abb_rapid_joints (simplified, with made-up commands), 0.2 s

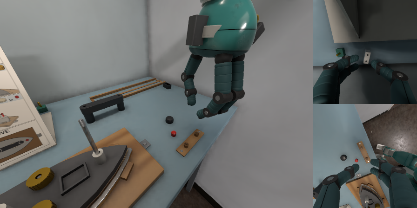R joints 117 58 -106 124 -80 62 70, 358 -121 118, -1 0 -100, -97 -24 1, 25, tips 0 -22 146, 12 21 147, -12 20 147. L joints 108 71 -125 76 -60 58 133, 527 428 75, 1 1 -100, -50 86 0, 28, tips 0 23 146, 12 -22 147, -12 -22 147. Torso joints 473. Base. Head -8 32. Camera 196 -12 226, 84 -12 -53, -14 -99 0
T_ROB_R: MoveAbsJ [116.7,57.9,-106.0,124.3,-80.1,62.0,69.6], v10, fine, tool0;
T_ROB_R: g_MoveTo 25.1;
T_ROB_R: Set_thumb [0.0,-21.7,145.9];
T_ROB_R: Set_index [11.5,20.7,146.8];
T_ROB_R: Set_middle [-11.5,20.2,146.7];
T_ROB_L: MoveAbsJ [108.2,71.0,-124.9,75.9,-59.8,58.3,132.6], v10, fine, tool0;
T_ROB_L: g_MoveTo 27.6;
T_ROB_L: Set_thumb [0.0,22.8,145.6];
T_ROB_L: Set_index [11.5,-21.9,146.8];
T_ROB_L: Set_middle [-11.5,-21.9,146.8];
Set_torso [473.0];
Set_base [0.0,0.0,0.0];
Set_head [-8.0,31.9];

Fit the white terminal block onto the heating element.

T_ROB_R: g_MoveTo 25.6;
T_ROB_R: Set_thumb [0.0,-21.8,145.9];
T_ROB_R: Set_index [11.5,20.9,146.7];
T_ROB_R: Set_middle [-11.5,21.2,146.7];
T_ROB_L: MoveAbsJ [107.9,72.1,-125.0,76.3,-60.1,58.1,131.8], v60, fine, tool0;
T_ROB_L: g_MoveTo 27.4;
T_ROB_L: Set_thumb [0.0,23.0,146.0];
T_ROB_L: Set_index [11.5,-21.6,146.9];
T_ROB_L: Set_middle [-11.5,-21.6,146.9];
Set_base [0.1,0.0,0.0];
Set_head [-8.1,31.8];
